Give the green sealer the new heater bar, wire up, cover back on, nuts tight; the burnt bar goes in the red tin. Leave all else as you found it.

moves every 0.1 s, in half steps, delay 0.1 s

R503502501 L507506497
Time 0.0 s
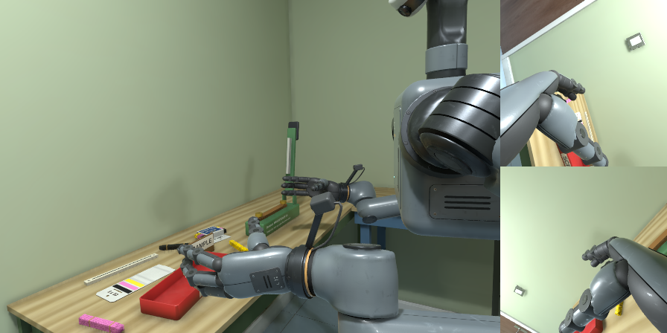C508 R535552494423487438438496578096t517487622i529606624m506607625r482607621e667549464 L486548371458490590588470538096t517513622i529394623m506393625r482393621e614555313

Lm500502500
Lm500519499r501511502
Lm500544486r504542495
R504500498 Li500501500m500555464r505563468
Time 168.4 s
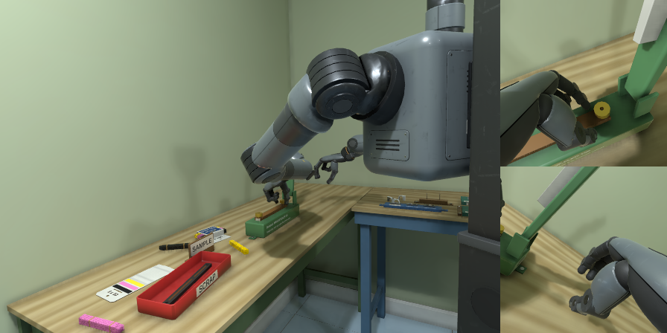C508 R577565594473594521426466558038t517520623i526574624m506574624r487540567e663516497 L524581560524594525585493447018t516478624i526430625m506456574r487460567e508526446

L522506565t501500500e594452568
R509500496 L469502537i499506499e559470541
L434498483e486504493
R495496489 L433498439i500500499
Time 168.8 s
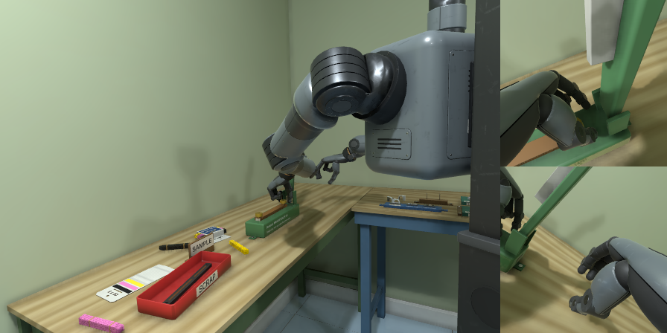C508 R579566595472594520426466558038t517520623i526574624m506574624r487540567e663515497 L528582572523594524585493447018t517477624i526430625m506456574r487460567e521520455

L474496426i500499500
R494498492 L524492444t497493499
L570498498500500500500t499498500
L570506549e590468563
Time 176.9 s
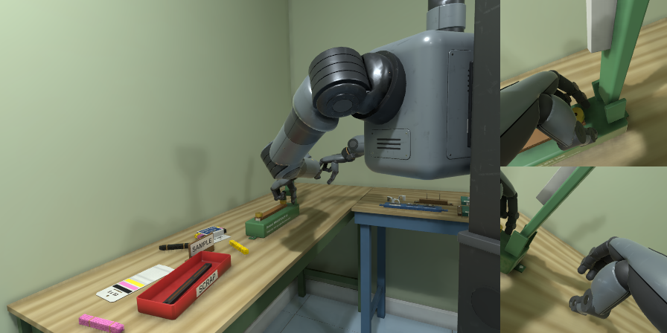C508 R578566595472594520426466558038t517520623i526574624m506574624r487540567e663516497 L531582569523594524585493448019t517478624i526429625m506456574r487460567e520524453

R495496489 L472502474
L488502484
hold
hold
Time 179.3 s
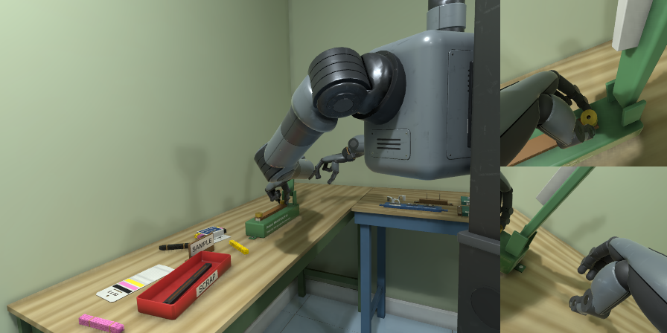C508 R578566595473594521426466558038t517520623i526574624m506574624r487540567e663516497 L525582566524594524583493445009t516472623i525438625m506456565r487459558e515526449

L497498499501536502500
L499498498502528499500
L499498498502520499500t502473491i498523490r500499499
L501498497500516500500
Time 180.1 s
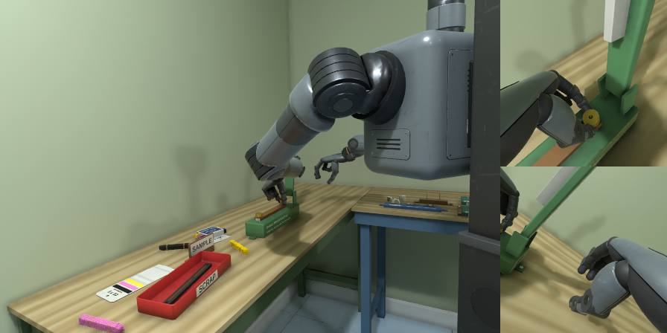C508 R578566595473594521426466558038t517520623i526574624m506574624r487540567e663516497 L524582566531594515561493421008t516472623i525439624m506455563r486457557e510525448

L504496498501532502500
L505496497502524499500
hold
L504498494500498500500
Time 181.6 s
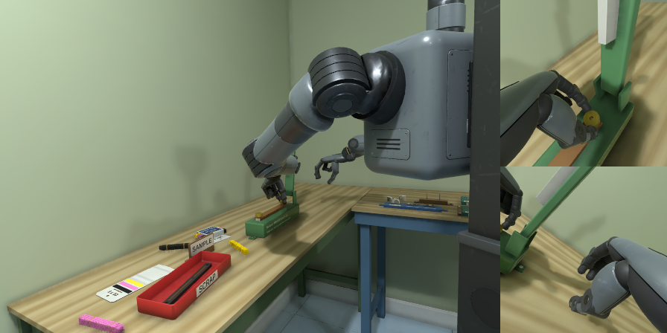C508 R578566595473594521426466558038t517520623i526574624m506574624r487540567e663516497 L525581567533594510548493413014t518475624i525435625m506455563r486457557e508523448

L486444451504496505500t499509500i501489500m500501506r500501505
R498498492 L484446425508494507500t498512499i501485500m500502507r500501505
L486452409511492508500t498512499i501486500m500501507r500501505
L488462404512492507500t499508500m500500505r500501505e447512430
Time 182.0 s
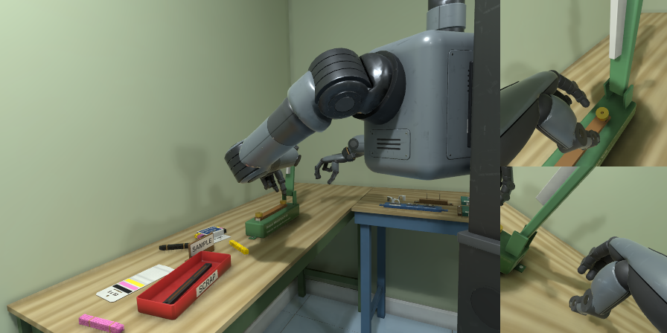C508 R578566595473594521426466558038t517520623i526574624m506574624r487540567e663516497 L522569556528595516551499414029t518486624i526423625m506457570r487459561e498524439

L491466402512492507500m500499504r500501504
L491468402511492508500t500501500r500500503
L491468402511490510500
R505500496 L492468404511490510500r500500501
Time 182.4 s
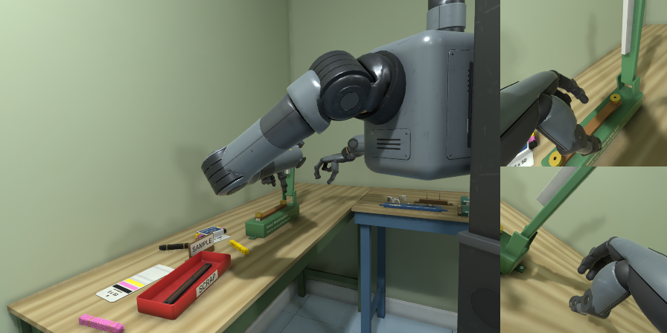C508 R578566595473594521426466558038t517520623i526574624m506574624r487540567e662516497 L520561536521594526556511418038t517491624i527417625m506456574r487460566e487527420

L491468402511492510500e472494431
L490468405511492510500e474488432
R501498493 L494474421510492506500e483490446
L495482438507494506500
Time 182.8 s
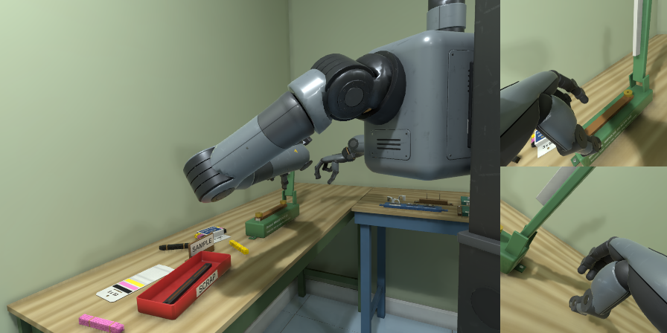C508 R578566595472594521426466558038t517520623i526574624m506574624r487540567e663516497 L518554519513593535559521422038t517491623i527417625m506456574r487460567e480526403

L497492466
hold
hold
hold
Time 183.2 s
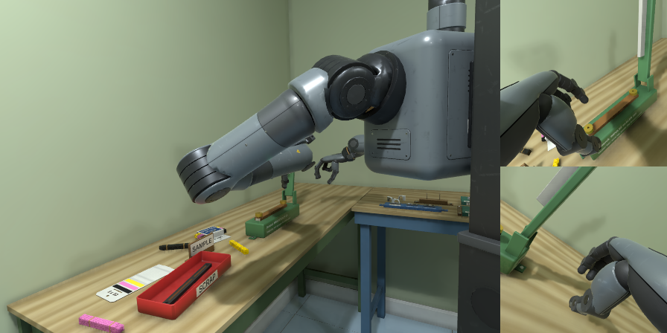C508 R578565595473594521426466558038t517520623i526574624m506574624r487540567e663516497 L517551511510592538561525425038t517491623i527417625m506456574r487460567e479525396

hold
hold
L501502497
L501504497
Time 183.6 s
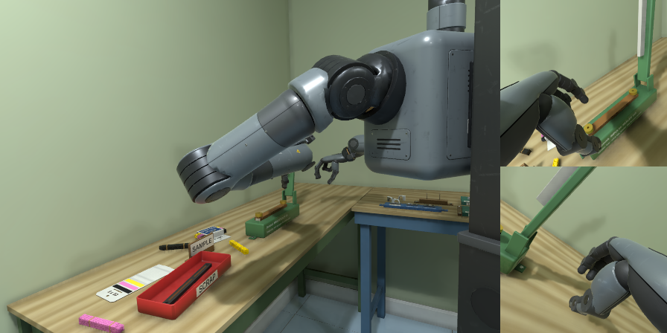C508 R578565595473594521426466558038t517520623i526574624m506574624r487540567e663516497 L517551511510592538561525424038t517491623i527417625m506456574r487460567e479525396

hold
hold
hold
hold
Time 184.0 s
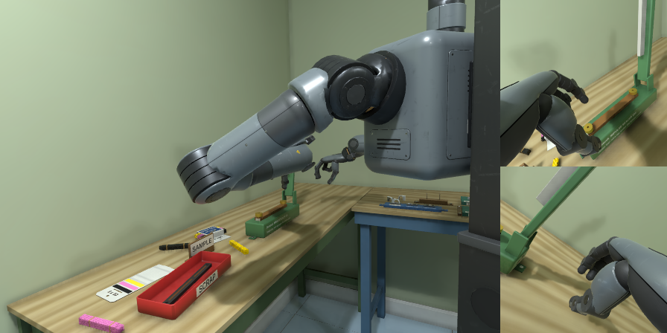C508 R578566595473594521426466558038t517520623i526574624m506574624r487540567e663516497 L517552511510592538560525424038t517491623i527417625m506456574r487460567e479525396

hold
hold
hold
hold
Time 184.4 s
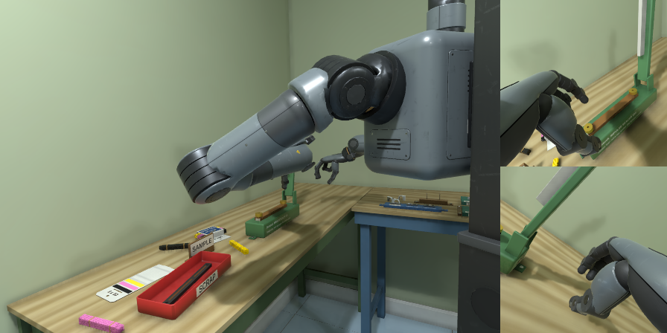C508 R578566595473594521426466558038t517520623i526574624m506574624r487540567e663516497 L517552511510592538561525424038t517491623i527417625m506456574r487460567e479525396

hold
hold
hold
hold
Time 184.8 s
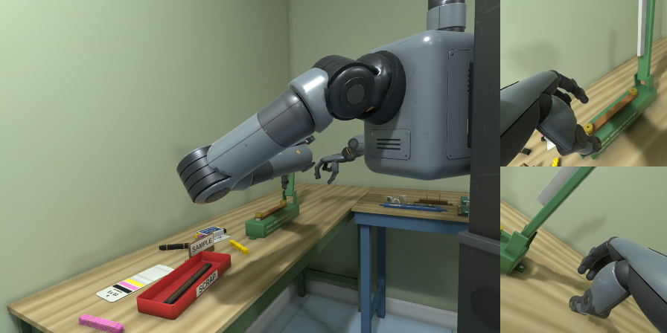C508 R578566595473594521426466558038t517520623i526574624m506574624r487540567e663516497 L517552511510592538561525424038t517491623i527417625m506456574r487460567e479525396

done
